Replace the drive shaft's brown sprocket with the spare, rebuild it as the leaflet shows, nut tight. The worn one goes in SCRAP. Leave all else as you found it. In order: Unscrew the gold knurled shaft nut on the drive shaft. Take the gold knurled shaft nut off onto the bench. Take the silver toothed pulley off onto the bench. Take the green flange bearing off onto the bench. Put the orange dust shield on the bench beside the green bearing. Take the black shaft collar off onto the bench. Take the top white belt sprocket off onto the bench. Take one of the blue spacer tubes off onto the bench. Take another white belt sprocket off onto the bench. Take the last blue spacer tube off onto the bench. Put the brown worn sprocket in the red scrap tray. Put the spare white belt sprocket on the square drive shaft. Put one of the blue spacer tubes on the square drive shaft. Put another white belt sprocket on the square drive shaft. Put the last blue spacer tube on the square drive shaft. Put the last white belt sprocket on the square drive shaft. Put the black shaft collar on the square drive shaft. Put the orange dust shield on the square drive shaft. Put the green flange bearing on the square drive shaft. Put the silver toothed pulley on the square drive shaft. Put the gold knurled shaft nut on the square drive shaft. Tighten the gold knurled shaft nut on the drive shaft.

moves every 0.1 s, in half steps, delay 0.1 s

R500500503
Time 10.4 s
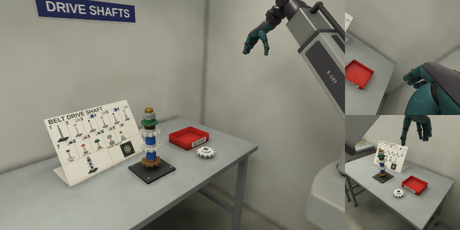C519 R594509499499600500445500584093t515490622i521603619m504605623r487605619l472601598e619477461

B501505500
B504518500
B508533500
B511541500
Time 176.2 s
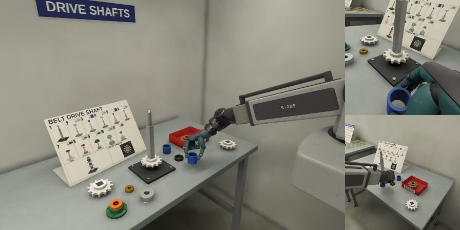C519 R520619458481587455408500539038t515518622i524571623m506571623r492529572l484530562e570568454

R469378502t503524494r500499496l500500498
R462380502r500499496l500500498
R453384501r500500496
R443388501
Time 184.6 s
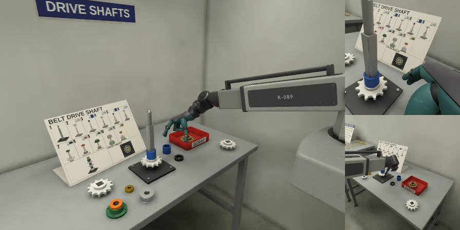C519 R503604473475588460415499553093t515490622i524603619m506605623r491531578l482532570e554555462

R612520560503516495500
R612520560503516495500
R611522562505516496500
R611524562505514496500
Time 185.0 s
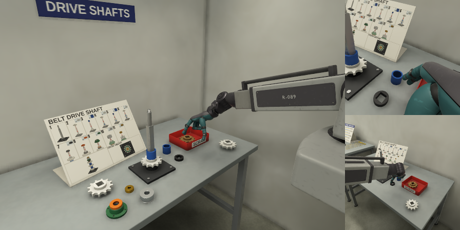C519 R527608486472590466422500562093t515490622i524603619m506605623r491531578l482532570e574558467

R609524560503514495500
R609524560503516495500
R610526559502516497500
R612528560502516497500
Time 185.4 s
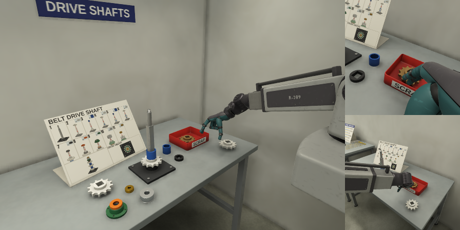C519 R550613499470591471429499571093t515490622i524603619m506605623r491531578l482532570e592561473

R608530559503514495500
R600530556502514494500
R582530546502512494500
R558530532502508497500
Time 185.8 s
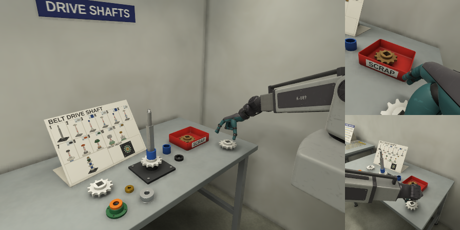C519 R573619511469592476437500578093t515490622i524603619m506605623r491531578l482532570e610565480

R533522519502504497500
R513510509
R502502504
hold
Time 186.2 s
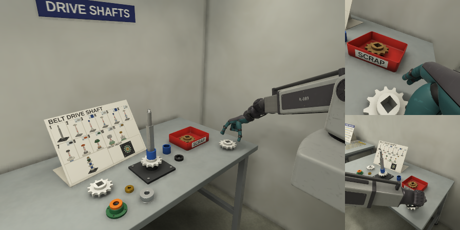C519 R579622514470593477439500580093t515490622i524603619m506605623r491531578l482532570e616569482

hold
hold
hold
R497502500
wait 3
R498514499
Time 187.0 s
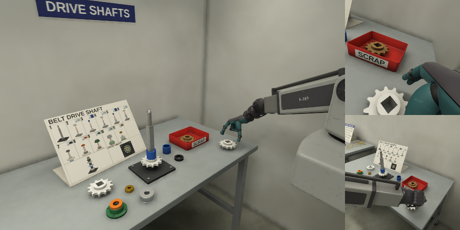C519 R579623514470593478439500580093t515490622i524603619m506605623r491531578l482532570e616569482

R498530499
R497538500
R499538502
R500532500
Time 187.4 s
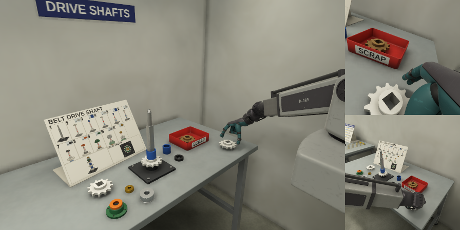C519 R578628514470593477439500580093t515490622i524603619m506605623r491531578l482532570e615573482

R500526500
R500514500
hold
hold
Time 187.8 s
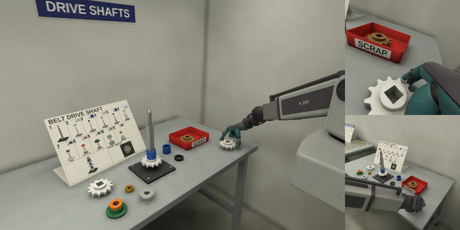C519 R578633514470593477439500580093t515490622i524603619m506605623r491531578l482532570e615578483

hold
Rt500503500i500497501m500497500
Rt500505500i500496502m500495500
hold
Rt500504499i500496501m500496499
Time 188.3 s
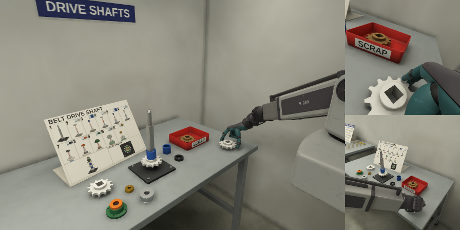C519 R578633514470593478439500580092t515494622i524600620m506601623r491531578l482532570e615578482

Rt500504499i500496501m500496499
Rt500504500m500496500
Rt500506500i500499500m500494500
Ri500499500m500494500
Rt500505500i500496501m500495500
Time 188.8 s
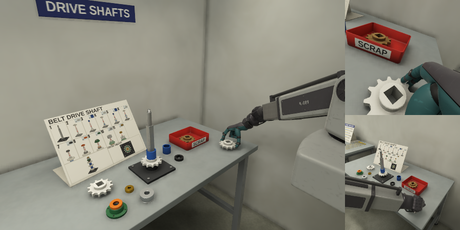C519 R578633514470593478439500580080t515501622i524596621m506595623r491531578l482532570e615578482

Rt500499500i500493501m501500500
Ri500491501
Ri500490501
Ri500490501
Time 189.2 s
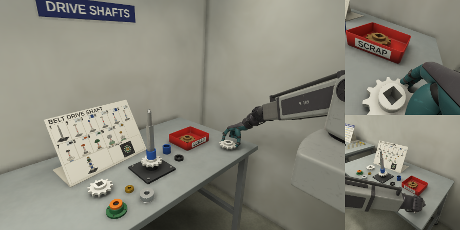C519 R578633514470593478439500580076t515500622i524588622m507595623r491531578l482532570e615578482

Rt500505501i500494501m500497501
Rt501515500i499492500m499493500r500499496l501499498
Rt501525499i499488500m499488500l501499496
R499488502t501526498i499486499m500489499r500499496l502499496
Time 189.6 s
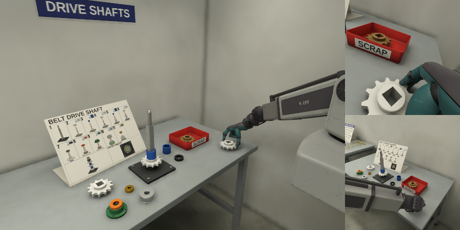C519 R578633514471593478439500580072t515501622i524586623m506592623r491531577l482532569e615578482

R499466502t501526498i499484499m500488499r500499496l502500496
R488436496t502525498r500499496l502500496
R472410488499496502500r500499496l501499496
R450396477499494502500r500499496l501499496
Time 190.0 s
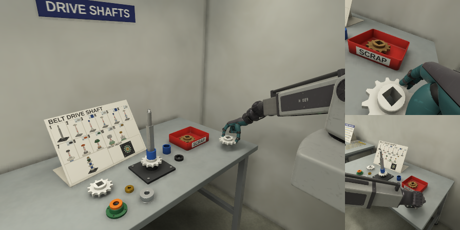C519 R577623513471593478439500579071t514502622i524585623m506591623r492530573l483531564e615572482

R432398469500490500500t503525498i498484500r500499496l500499496
R420404460500488500500
R414410459499488502500r500499496l500500498
R408414457499488502500
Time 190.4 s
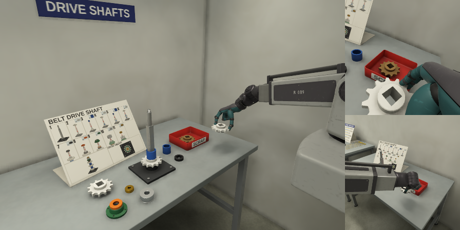C519 R562602505473593475433500575071t515502622i524585623m506591623r492529569l483530559e604553477

R405420454499486502500r500500496l501501498
R403422453499486502500
R402426452499486502500
R400428451499486502500r500500497
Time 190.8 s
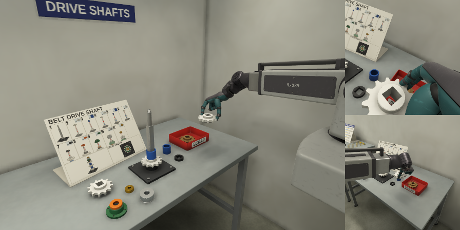C519 R542584495476593473426500568071t515502622i524585623m506591623r492528566l484531557e588538470

R397430451499484502500
R397434451499484502500
R395436450498486503500
R395438448498486503500
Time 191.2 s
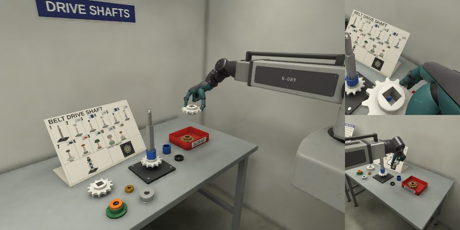C519 R520570484479593470419501559071t515502622i524585623m506591623r492528565l484531556e571526465

R394442449499484502500
R392446448499484502500
R391450447499484502500
R391460447500484503500
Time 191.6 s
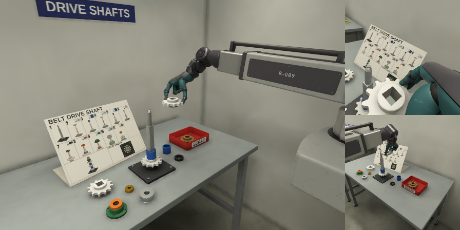C519 R497557472482593468413501549071t515502622i524585623m506591623r492528565l484531556e551516460

R394474449500484503500
R416492460499488502500
R444514475499492502500
R473522490
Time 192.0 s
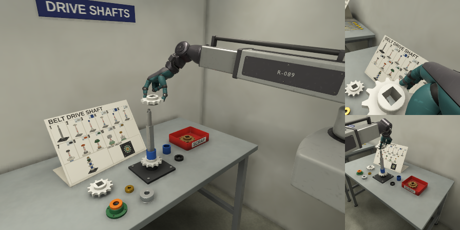C519 R477553461486593466408501540071t515502622i524585623m506591623r492528565l484531556e531511455

R491514499
R502504501499500502500
R502500501
hold
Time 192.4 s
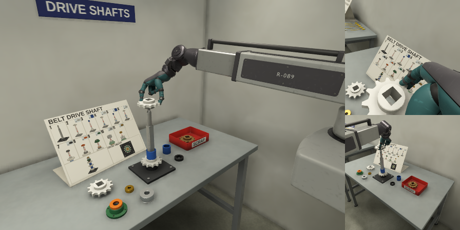C519 R474556460485593466408500539071t515502622i524585623m506591623r492528565l484531556e528514454

hold
R502498504
R504498505
R505498503
Rt501525498m501489500l500500501
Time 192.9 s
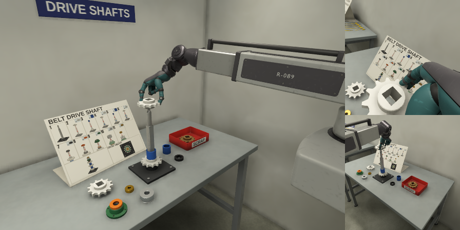C519 R474556460485593466408500539071t515502622i524585623m506591623r492528565l484531556e528514455

hold
hold
R498510506497502500500
R497522508494502501500
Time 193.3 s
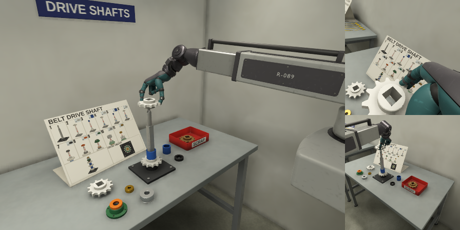C519 R475556460485593466408500539071t514502622i524585623m507591623r492528564l483531556e528513455

R500528507
R502530504
R502538501
R502546501
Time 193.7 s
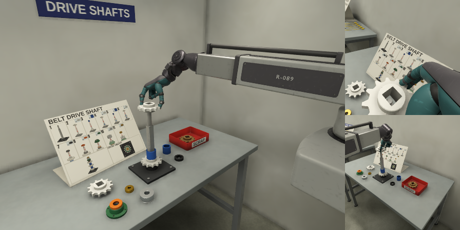C519 R474562461485592464408501540071t514502622i524585623m507591623r492528564l483531556e528519456

R500550503
R502552504
R503542502
R503530502t503525498m500488499
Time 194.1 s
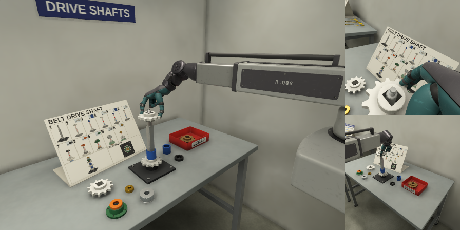C519 R474572461485592464408501540071t514502622i524585623m507591623r492528564l483531556e528528456

R502524501
R500520503
R500510503
hold
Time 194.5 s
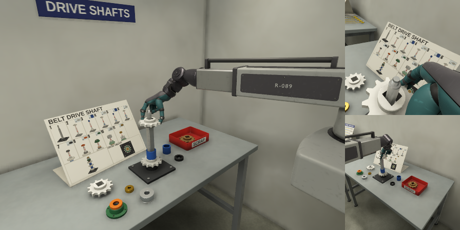C519 R474578461485592464408501540071t515503622i524586623m507591623r492528564l483531556e528533456

hold
R502514501
R502534501
R502556501
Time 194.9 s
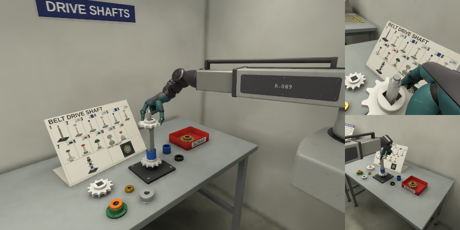C519 R474580461485592464408500540071t515503622i524586623m507591623r492528564l483531556e528534456

R503570502
R503578502
R503576502
R502562501
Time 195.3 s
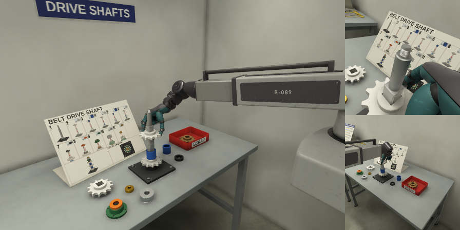C519 R474594461485592464408501540071t515503622i524586623m507591623r492528564l483531556e528546456

R502548501
R503536502
R503524502
R502512501
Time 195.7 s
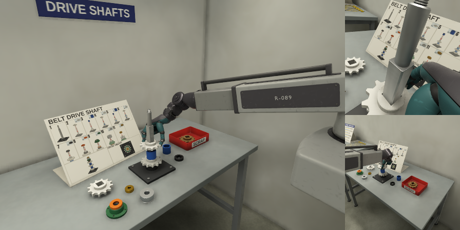C519 R474606461485592464408500540071t515503622i524586623m507591623r492528564l483531556e528555456

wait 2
Rt501512500i499492500m500494500r500500499
Rt500499500i500499500m500499500r500500499l500500499
Ri500501500m500501500r500500499l500500499
Rt500499500r499500500l500500501
Rt500499500i500501500m500501500r500500501l500500501
Rt500499500m500501500
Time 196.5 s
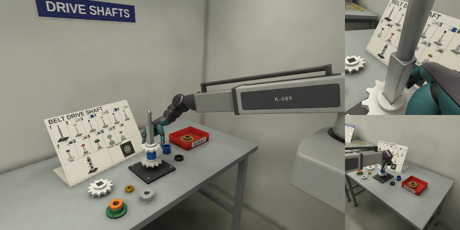C519 R474607461485592464408501540076t516500622i525589623m506594623r492528565l483531556e528557456

Rt500495500i500504500m500505500l500500501
Rt500492500i499512498m500509500r500500503l500499505
Rt500490500i499514497m500510500r499502507l500500509
Rt500495499i499510497r499502508l500500506
Ri500504499m500502500l500502508
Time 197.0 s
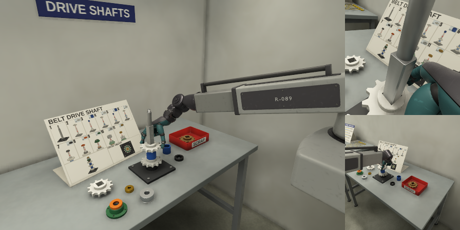C519 R474607461485592464408501540093t515492622i524601620m507603623r492529570l483530562e528557456

Rm500499500r500500504
Rr500501503l500501506
Rt499500500i500499500r500501503
Rl500501502
Rl500501502
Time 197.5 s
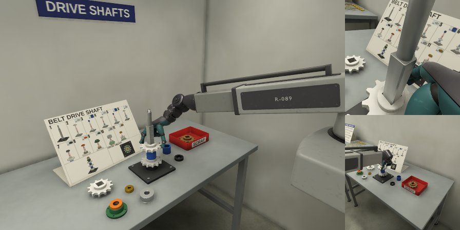C519 R474607461485592464409501540093t515492622i524602620m507603623r491531577l482532569e528557456

hold
R500490503t500505501i500499501m500498500
R500472503t500508501i500496502m500494500
R502454504t500511500i500493502m500491500
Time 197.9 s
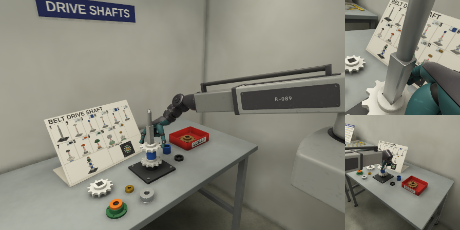C519 R474606461485592464409501540093t515492622i524601620m507603623r491531578l482532570e528556456

R504444505t500510500i500491503m500489500
R509456519497500500500t500510500i500490502m500489500
R518490540496500502500t500503500i500491502m500491500
R527522566493500503500t500502500i500496501m500496500
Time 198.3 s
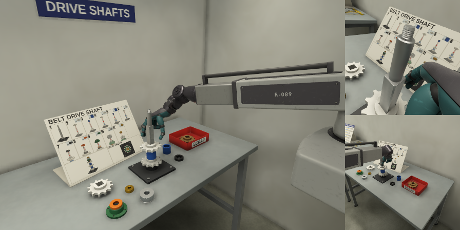C519 R475597463485592463409501540072t515505622i524592622m507591623r491531578l482532570e528548457

R534546583492498504500i500496500m500497500
R538560591492498504500t500501500
R541568591492500504500t500503500
R537568585493500503500m500498499
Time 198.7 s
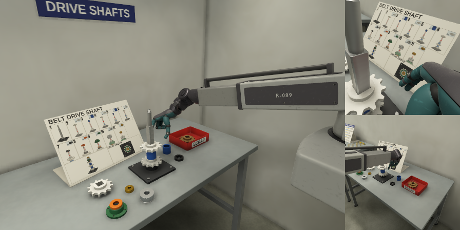C519 R481605478483589459408500540063t515507622i524585623m506586623r491531578l482532570e534556474

R533566578493500503500t500510499i500495500m500494499r500499497l501500499
R528560561496500502500t500501500i500501500m500501500r500500499l500500501
R518548540i500501500m500502500l500500501
R509532521500500500500
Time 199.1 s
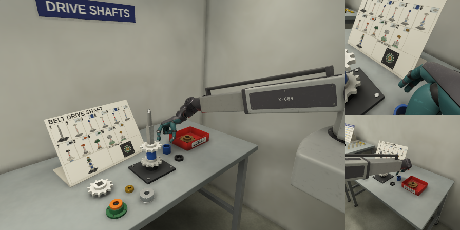C519 R488619494480587454408500539054t515514622i524583623m506582623r491531577l482532569e540570491

hold
hold
R502500501
R502500501
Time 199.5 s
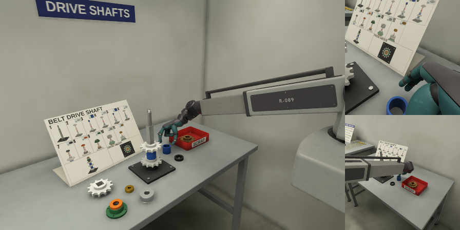C519 R489623497480587454408500539060t515510622i524585623m506585623r491531578l482532570e540574493

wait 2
R500500500
hold
R500498500
R500498500
hold
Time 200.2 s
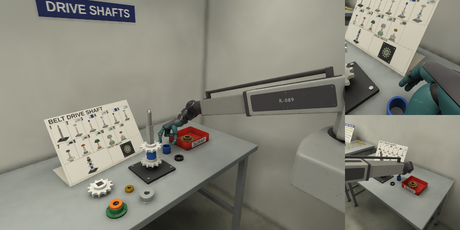C519 R489622497480587454408500539060t515510622i524585623m506585623r491531578l482532570e540574493

R500502500
R500512500
R500524500
R500530503
R500530503
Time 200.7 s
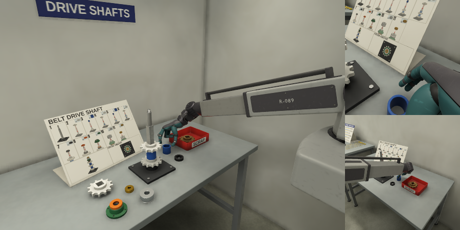C519 R489625497480587454408500539060t515510622i524585623m506585623r491531578l482532570e540576493

R500526503
R500522500
hold
hold
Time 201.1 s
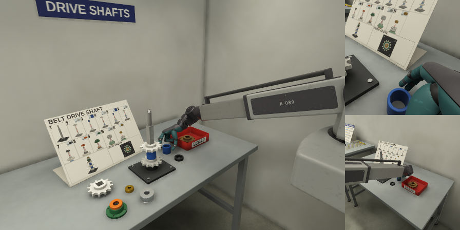C519 R489631497480587454408500539060t515510622i524585623m506585623r491531578l482532570e540581493

R502500501
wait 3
Rt500505500i500496500m500497500
Rt500506499i500494500m500495500
hold
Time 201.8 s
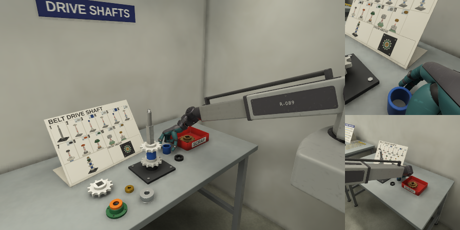C519 R489631497480587454408500539056t515512622i524583623m506584623r491531578l482532570e540581493

Rt500502500i500495500m500495500
Ri500495500m500495500
Rt500501500i500495500m500495500
Rt500502500i500495500m500495500
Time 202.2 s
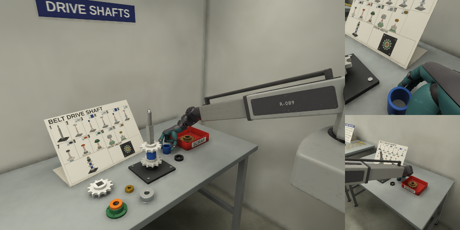C519 R489631497480587454408500539046t515515622i524576623m506577623r491531578l482532570e540581493

Rt500503500i500495500m500495500
Rt500503500i500495500m500496500
Rt500499500i500499500m500496500
Rt500502500i500499500m500499500
Rt500511498i499495499m500497499r500499498l501500499
